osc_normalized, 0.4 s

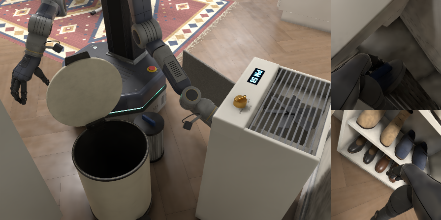R 427 11 393, 0 0 -100, 100 0 0, 96, tips 15 -12 123, 21 106 124, 4 106 125, -13 107 122, -28 104 102. L 210 733 323, -1 55 -83, 1 -83 -55, 96, tips 15 18 120, 21 -103 125, 4 -99 125, -13 -100 122, -28 -96 107. Camera 851 824 1076, -61 -37 -70, -53 85 1

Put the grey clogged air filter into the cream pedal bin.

[0.000, 0.000, 0.000, 0.000, 0.000, 0.000, -1.00, 0.000, 0.000, 0.000, 0.000, 0.000, 0.000, 0.000, 0.000, 0.000, 0.000, 0.000, 0.000, 0.000, 0.000, 0.000, -0.001, 0.001, -0.003, 0.000, 0.000, 0.000, -0.76, -0.001, -0.073, 0.016, 0.000, -0.033, -0.009, 0.000, 0.058, 0.004, 0.000, -0.026, -0.001, 0.000, -0.027, -0.012]
